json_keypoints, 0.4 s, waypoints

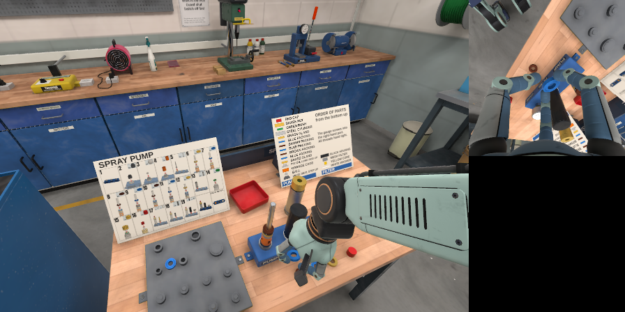R 309 68 157, 10 11 -99, 85 50 14, 28, tips 0 -20 144, 21 8 146, -22 9 146. Base. Camera 62 212 669, 78 2 -62, 3 -100 0
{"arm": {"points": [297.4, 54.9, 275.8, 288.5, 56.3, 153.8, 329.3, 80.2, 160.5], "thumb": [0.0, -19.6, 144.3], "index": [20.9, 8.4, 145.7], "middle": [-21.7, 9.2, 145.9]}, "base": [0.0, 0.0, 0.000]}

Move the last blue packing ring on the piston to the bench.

{"arm": {"points": [305.4, 64.8, 179.4, 294.8, 62.2, 58.8, 325.1, 75.9, 60.4], "thumb": [0.0, -20.2, 144.8], "index": [14.2, 8.1, 143.8], "middle": [-14.9, 9.0, 143.6]}, "base": [0.0, -0.2, 0.000]}
